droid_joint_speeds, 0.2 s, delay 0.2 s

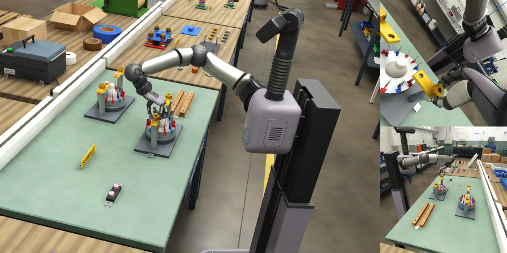R joints 114 37 61 77 -41 -107 -133, 453 -161 174, 0 0 -100, -98 20 0, 27, tips 13 19 104, 20 58 105, 6 58 106, -8 34 55. Torso joints 775. Base. Camera 536 1289 1000, -13 -85 -51, -99 9 11

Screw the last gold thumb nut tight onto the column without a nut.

[0.30, 0.57, -0.24, 0.50, 0.27, 1.03, 1.47, 0.90, 0.006, 0.054, -0.019, -0.002, -0.028, -0.010, -0.003, -0.025, -0.011, 0.000, 0.001, -0.009, 0.000, 0.000, 0.000, 0.00]
